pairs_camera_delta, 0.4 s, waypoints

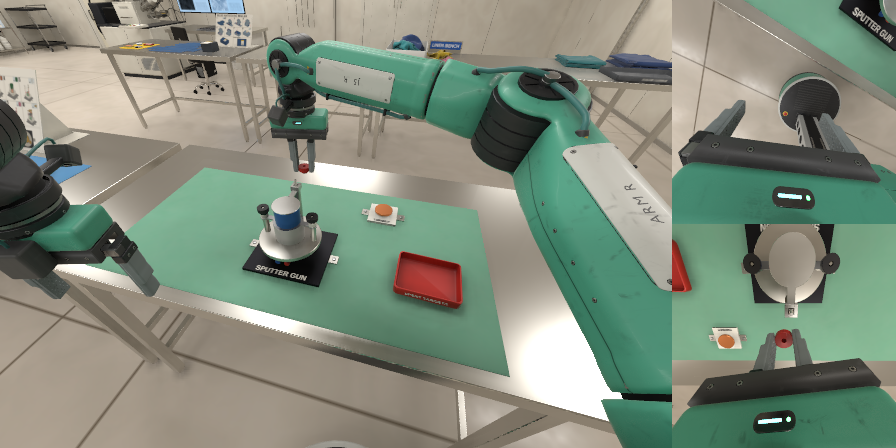R -73 -133 598, 0 74 67, -100 -6 7, 24. L -307 82 347, 0 74 68, 100 -2 2, 110. Camera 502, 0 -74 -68

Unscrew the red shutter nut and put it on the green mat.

R: position x=+24 y=+41 z=+84 rotation rx=+0.0 ry=+28.3 rz=+25.8 grip=-24 | L: position x=+0 y=+0 z=+1 rotation rx=+0.0 ry=+0.0 rz=+0.0
